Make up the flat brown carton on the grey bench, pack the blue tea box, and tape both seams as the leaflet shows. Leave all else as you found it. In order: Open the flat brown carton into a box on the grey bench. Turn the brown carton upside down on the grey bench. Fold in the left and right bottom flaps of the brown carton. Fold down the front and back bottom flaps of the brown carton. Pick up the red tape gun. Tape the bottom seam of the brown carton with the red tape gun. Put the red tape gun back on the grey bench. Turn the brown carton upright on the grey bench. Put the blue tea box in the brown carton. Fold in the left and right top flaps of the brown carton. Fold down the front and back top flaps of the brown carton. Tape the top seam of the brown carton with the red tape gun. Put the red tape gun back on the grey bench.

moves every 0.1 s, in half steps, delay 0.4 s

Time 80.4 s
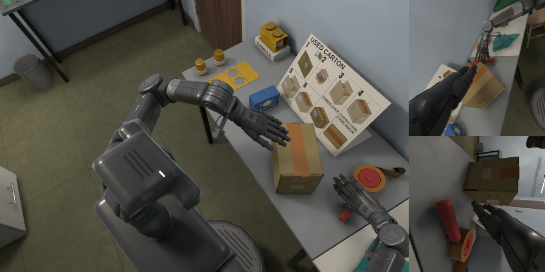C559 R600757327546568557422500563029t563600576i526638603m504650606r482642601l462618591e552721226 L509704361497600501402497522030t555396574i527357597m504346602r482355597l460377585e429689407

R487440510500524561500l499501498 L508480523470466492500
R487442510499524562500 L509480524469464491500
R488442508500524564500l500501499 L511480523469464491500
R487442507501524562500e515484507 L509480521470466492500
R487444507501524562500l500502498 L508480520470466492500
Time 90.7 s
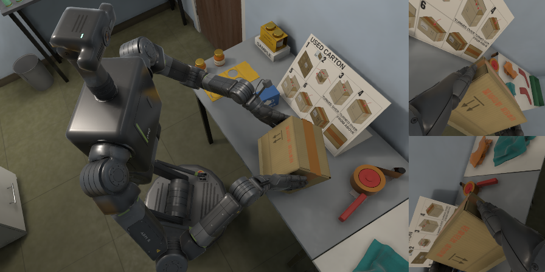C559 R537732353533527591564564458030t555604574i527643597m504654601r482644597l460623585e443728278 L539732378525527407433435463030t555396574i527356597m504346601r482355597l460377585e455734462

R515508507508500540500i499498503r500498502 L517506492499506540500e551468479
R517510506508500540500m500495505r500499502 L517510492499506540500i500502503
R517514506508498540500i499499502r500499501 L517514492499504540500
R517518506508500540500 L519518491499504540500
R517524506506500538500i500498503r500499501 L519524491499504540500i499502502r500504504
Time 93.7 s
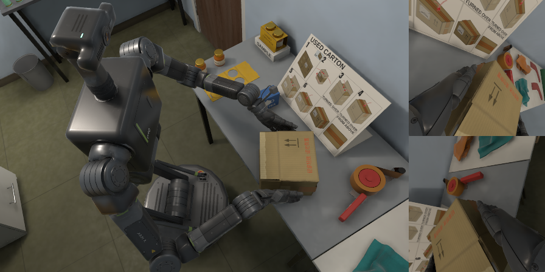C559 R535753347536525590566561456028t555604574i526641601m505653602r482645598l460623585e432733278 L539753384519525405428438469029t555396574i527357597m504347602r482355597l460377585e446736465

R487518504495500463500 L487518498495500463500
R489516503497500462500 L487516501495500463500
R489518503497500462500 L487516498495500463500
R490516504498500466500 L489516500495498466500
R493510501499500479500 L493510498496498476500
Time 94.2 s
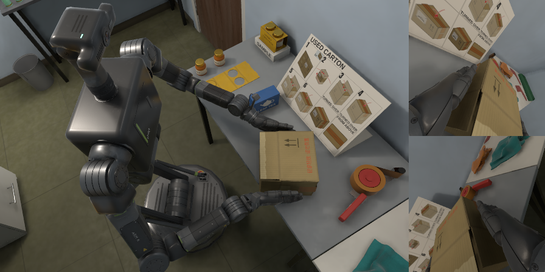C559 R532757348543515589582535455028t555604574i526641601m505653602r482645598l460623585e421738282 L536757384526515405411465470029t555396574i527357597m504347602r482355597l460377585e436740465

L497502500
R500500500
hold
hold
R500498500
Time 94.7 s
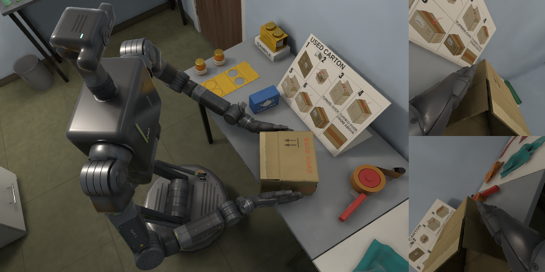C559 R530759348545506589588514455028t555604574i526641601m505653602r482645598l460623585e417741286 L534760384529506404405486470029t555396574i527357597m504347602r482355597l460377585e433740465

hold
R501498499
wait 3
R500500514500500497500 L499500490
R502500528499500496500 L498502483500500497500
R503502538499500496500 L496502479500500494500
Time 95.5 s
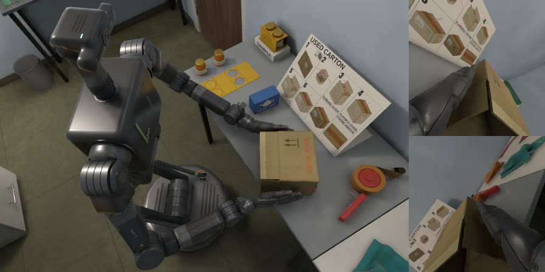C559 R530759348545506589588515455028t555604574i526641601m505653602r482645598l460623585e418741286 L534759384529506404406486470029t555396574i527357597m504347602r482355597l460377585e433740465

R503500535499500496500 L495502480
R501500524 L498502486500500497500
Ri501501498
R500500508501498499500i501501498m500499502r500499500 Li500502503r500501500
R500494506501498501500 L499494493498502504500i500503503m501503503r500501500
R503472506502498514500m500498503r500499501 L502472493501502516500m501503504r500501501
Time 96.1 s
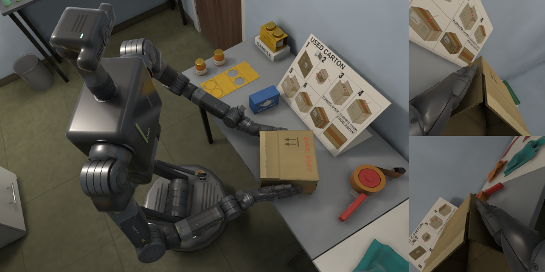C559 R531760355546505589588511454030t555604574i526643598m504654601r482645597l460623585e417744293 L533760380530505405405489470031t555396574i527355595m504345600r482354597l460377585e432742460

R504446504505498528500i501500498m500499501 L504448493502504528500i500503504r500501502
R506436503506498536500i501500498r500500501 L504438493502506537500i500503504m500503504r500500501
R506444503505498537500i501500498r500498503 L506446492503506538500m500504505r500501502e525494501
R506452503506500538500i501500497m500498502 L509452492503506538500i500504504m500504504
R508458503506500538500m500497503e546486484 L512456492503506538500
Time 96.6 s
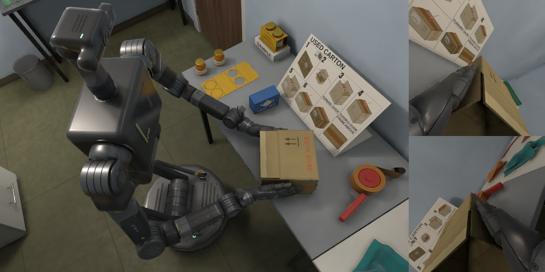C559 R531757355546507588587517453030t555604574i526644597m504655601r482646596l460623585e417744293 L534757380530507405407483469031t555396574i527355595m504345600r482354596l460377585e431743459

R511460503506498538500r500498502e556484483 L512462492503506538500m500503504
R511462503506498538500i501501497m500496504e561482486 L512464492503506538500m500504504r500504504
R511466503508498537500i500499502r501497503 L512468492503506538500
R511468503508498537500i500499503r501496504l500499501 L513470490503506538500i500503503m500502502r500503502
R514472503508498537500i499498504m500496505r501496505 L513474490505506540500m500503503r500500498
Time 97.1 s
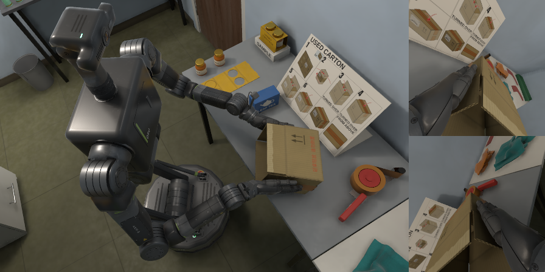C559 R533747354545518588576544452031t555604574i527644595m504655600r482647596l460623585e422742292 L536746379525518405415457470030t555396574i527356596m505346601r482355597l460377585e436742458

R514476503508500537500i499500502m500496505r501496505 L514476489503506538500i500502503m500503504r500499498
R516480502508500537500i499499501m500496505r501496505 L514480489503506538500i499503504
R516484502508500537500i500499501m500496505 L514484489503506538500i499503504r500498498
R517488503509500536500 L517490489502506540500m499504505r500500501
R517490503510500537500i500500501m501496505 L517492489502506540500m499504504
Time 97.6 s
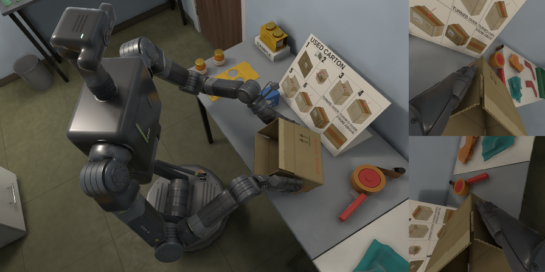C559 R536739354537529588554570454030t555604574i527643596m504654600r482646596l460623585e440737291 L539739379514529406436430469029t555396574i527357597m505346601r482356597l460377585e456736455

R517494500510500537500 L516496488503504538500i500503503m499505505
R517498500510500537500 L516498488503504538500
R517502500510500537500i500499500m501496504r502496504 L516504488505504540500
R518506502510500537500i500501499 L517508486505504540500i500503504
R517510500509500536500i500500499 L514512486503504538500
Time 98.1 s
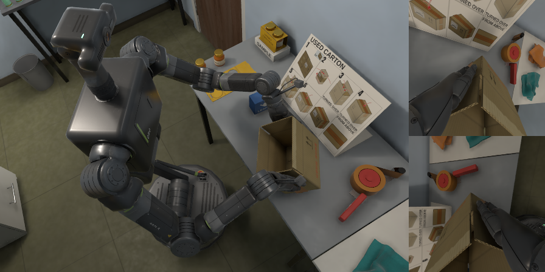C559 R540737353528536589527586456030t555604574i527644596m504654601r482645597l460622586e454730295 L544737378501536407461414467030t555396574i527356596m504346601r482355597l460377585e471727449

R516516502509502533500i500500501m500495505r501496504 L514516486502504534500e543452467
R511522503509502524500i500499501e527472505 L509522489501504527500i499504504e534458484
R506524503508500514500r501496505e516480490 L504526496500502517500i499505504m500505506e523470498
R496514487504500499500r501495505e494496476 L498516513496500501500i499504504e502492523
R485500473502500487500 L495500530493500490500e488508542
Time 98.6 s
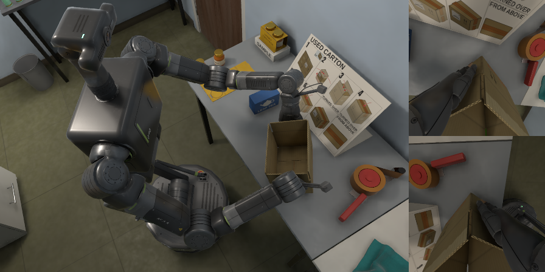C559 R544740351516539590497592460030t555604574i527644596m505654601r483645597l460622586e465722299 L549740376487539409490408462030t555396574i527356596m504346601r482355597l460377585e483716441

R481474466500500483500i500500499m500496504r500498502 L493474539492500486500i500503503
R482450467502500484500i500500499m500502498r499503498 L495452538493500487500i500498498m500499498
R489420474503500486500i500500499m500504496r499504497 L498420527495500489500m500496496
R493398481503500489500i500504495r499503497 L500398520493500490500i500497497m500496496
R493386484504500490500 L501384516492500491500
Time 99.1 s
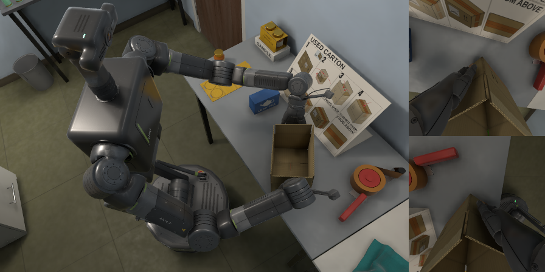C559 R544744347515538591493592462026t555604574i527641601m505649606r484640602l460622586e463722293 L550744380484538409494407463026t555396574i526359600m504350606r482355597l460377585e484714447

R492382486506500492500m500501499r500501498 L500380517492500494500m500499499
R492382486504498490500r500500499e523452472 L498380516492502494500
R493388487503498492500e522444465 L498390516493502493500m500499499
R495428491503500494500 L497430508m500499498
L497470503
